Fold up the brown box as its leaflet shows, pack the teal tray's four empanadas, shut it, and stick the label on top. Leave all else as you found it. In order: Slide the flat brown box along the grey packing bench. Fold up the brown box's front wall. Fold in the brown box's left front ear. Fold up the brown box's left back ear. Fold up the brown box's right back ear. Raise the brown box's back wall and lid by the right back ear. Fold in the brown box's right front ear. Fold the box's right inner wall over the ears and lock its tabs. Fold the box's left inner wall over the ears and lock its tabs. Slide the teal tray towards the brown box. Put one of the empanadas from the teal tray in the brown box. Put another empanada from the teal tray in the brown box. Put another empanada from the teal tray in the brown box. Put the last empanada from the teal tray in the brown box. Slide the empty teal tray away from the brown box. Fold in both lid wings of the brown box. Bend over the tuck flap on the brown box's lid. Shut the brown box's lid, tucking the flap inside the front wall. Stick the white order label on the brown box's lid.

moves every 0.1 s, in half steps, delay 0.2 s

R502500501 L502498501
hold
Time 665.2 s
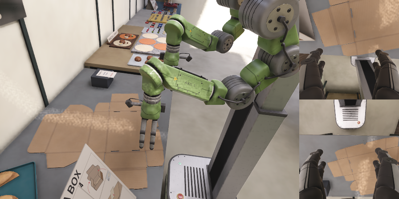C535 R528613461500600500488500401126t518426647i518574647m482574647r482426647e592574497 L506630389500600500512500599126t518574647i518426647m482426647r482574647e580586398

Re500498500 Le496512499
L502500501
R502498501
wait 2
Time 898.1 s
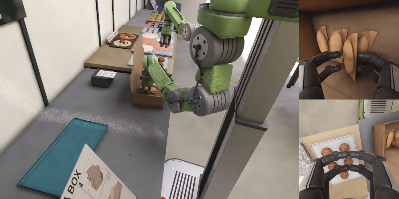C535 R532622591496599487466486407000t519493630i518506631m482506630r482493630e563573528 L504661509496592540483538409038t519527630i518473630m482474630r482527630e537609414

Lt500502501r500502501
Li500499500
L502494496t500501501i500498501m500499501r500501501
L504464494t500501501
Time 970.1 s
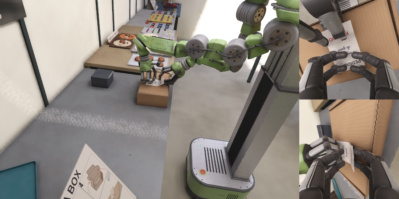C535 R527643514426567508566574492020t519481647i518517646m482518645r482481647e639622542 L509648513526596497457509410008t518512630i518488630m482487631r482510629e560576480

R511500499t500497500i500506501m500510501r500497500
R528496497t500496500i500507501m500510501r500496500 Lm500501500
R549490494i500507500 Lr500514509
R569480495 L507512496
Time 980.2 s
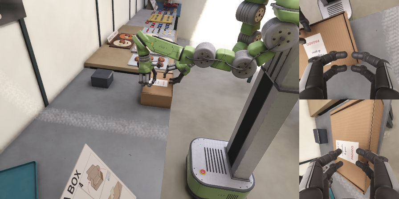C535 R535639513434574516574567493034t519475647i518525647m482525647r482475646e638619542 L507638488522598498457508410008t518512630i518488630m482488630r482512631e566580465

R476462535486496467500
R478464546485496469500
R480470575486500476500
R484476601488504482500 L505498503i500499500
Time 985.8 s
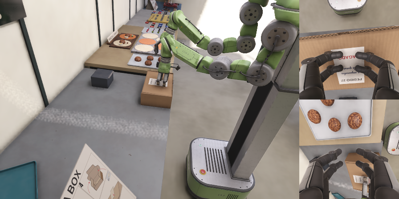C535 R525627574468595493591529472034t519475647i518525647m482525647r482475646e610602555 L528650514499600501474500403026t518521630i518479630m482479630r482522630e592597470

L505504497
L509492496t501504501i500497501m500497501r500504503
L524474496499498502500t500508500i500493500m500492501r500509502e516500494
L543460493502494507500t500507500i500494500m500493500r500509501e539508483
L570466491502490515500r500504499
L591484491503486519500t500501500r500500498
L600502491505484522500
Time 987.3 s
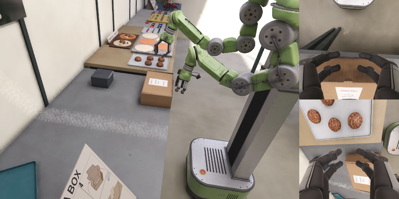C535 R524627574468595493592529472034t519475647i518525647m482525647r482475646e610601555 L553659511479598502488500401040t518528631i518472631m482472631r482528630e619610454

L475500502
L472500503
L473498501
L473498501
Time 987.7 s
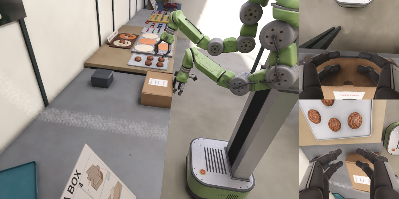C535 R525627574468595493591529472034t519475647i518525647m482525647r482475646e610601555 L550662512479598503488500401040t518528631i518472631m482472631r482528630e616610456

L475498502m500501500
L474498504r500500501
L477498502
L485500500
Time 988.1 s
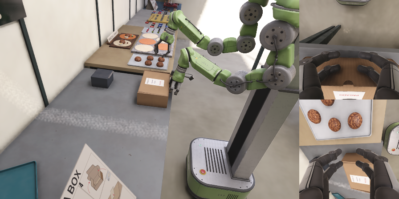C535 R525627574468595493592529472034t519475647i518525647m482525647r482475646e610601555 L544662512479598503488500401040t518528631i518472631m482472631r482528630e613610459

Lr500499500
hold
hold
R501496498t500494500i500505500m500506500r500494500 L522480495t500505502i500494502m500494502r500505502
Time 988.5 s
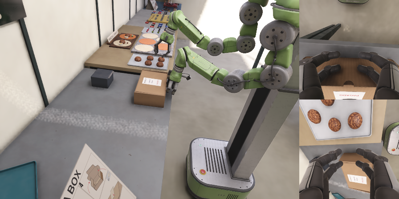C535 R525627574468595493592529472034t519475647i518525647m482525647r482475646e610601555 L540662513479598503488500401040t518528631i518472631m482472631r482528631e610609460

R500494500501500498500t500489500i500511500m500511500r500488500 L537456491t500508507i500489509m500487509r500511509
R499490502t500484500i500516500m500516500r500484500 L535426486t500514514i500485515m500484515r500515515
R499490502499500498500t500483500i500518500m500518500r500482500 L515410481t500516513i500483513m500482513r500518512
R499490502499502498500t500482500i500519500m500519500r500481500 L488412466501504498500t500518508i500483507m500483507r500518507
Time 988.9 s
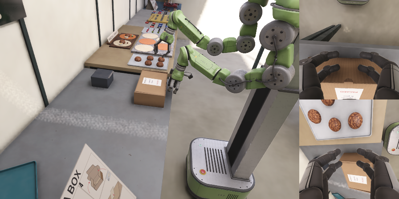C535 R524626574469595493592528472043t519470647i518529647m482529647r482471647e609601555 L544658512479598503488500401049t518532633i518468633m482468634r482532634e613608459

R498492501t500482500i500519500m500519500r500481500 L466428448499510496500t500518503i500482502m500483502r500518502
R497490503501500498500t500482500i500519500m500519500r500481500 L448452431500514494500t500520501i500481501m500483501r500518501
R498490501501500496500t500481500i500519500m500519500r500481500 L436472421502514494500t500517500i500481500m500482500r500518500
R498490501t500485500i500517499m500517499r500483499 L433482416502516494500t500514500i500486500m500486500r500514500
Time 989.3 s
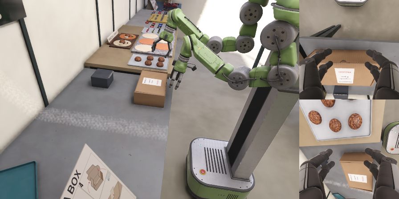C535 R524625575470595493592527471087t519448647i518551647m482551647r482449647e608599556 L542641506480598504485501401091t518553647i518446646m482445646r482554646e612603457

R498490501501500498500t500492500 L433484416501516496500t500508500e454494492
R499490504501500498500t500494500 L433484416501516496500t500505500e451492491
R499490502499500498500t500498499m500502500r500498500 L432484418501516496500t500501500e443490489
R499492502499500498500 L432482418501516496500
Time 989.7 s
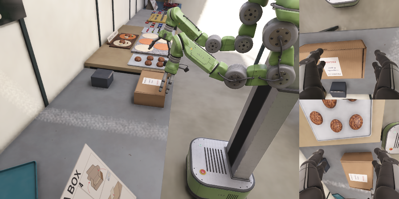C535 R523623576472596493592525471126t519429647i518571647m482571647r482429647e606597556 L531637492485599507475503403126t518572647i518427646m482427646r482573647e605600455

R499492502 L434484419501516496500
R499492502501500498500 L434482419501514496500
R500492500 L437484424501514496500
R500494500 L449486435501512498500
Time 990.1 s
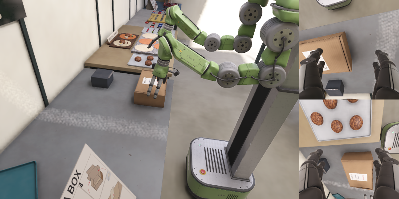C535 R523622577474596492593523471126t519426646i518574646m482574646r482426646e604595557 L515634473490599510463506407126t518574647i518426646m482426647r482574647e592597452

R500496500501500498500 L461488451501510498500
R501496502 L480492472
hold
hold
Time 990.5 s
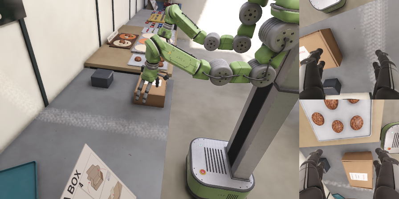C535 R522621577475596493593522471126t519426646i518574646m482574646r482426646e603594557 L503631460494599512455508411126t518574647i518426646m482426647r482574647e581592448

hold
R502498499 L502498501
hold
hold
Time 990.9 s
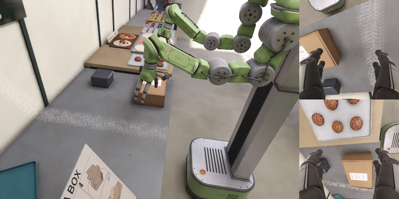C535 R522620577475597493593522471126t519426646i518574646m482574646r482426646e603594558 L502631458494599512454508411126t518574647i518426646m482426647r482574647e580591447

R502498499
hold
R504498499
hold
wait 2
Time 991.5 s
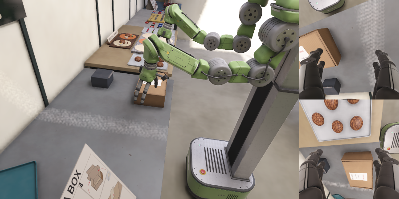C535 R522620577475597493593522471126t519426646i518574646m482574646r482426646e603594557 L502631459494599512454508411126t518574647i518426646m482426647r482574647e580591448

hold
hold
hold
hold
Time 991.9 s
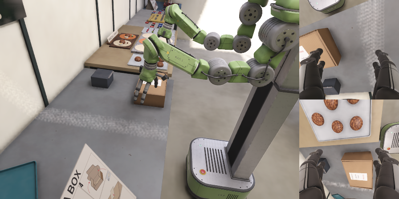C535 R522620577475597493593522471126t519426646i518574646m482574646r482426646e603594557 L502631459494599512454508411126t518574647i518426646m482426647r482574647e580591448

hold
hold
hold
hold
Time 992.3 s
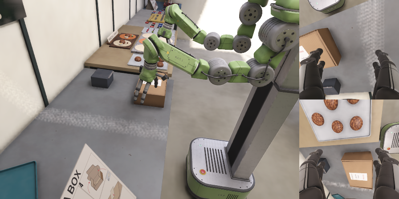C535 R522620577475597493593522471126t519426646i518574646m482574646r482426646e603594557 L502631459494599512454508411126t518574647i518426646m482426647r482574647e580591448

done
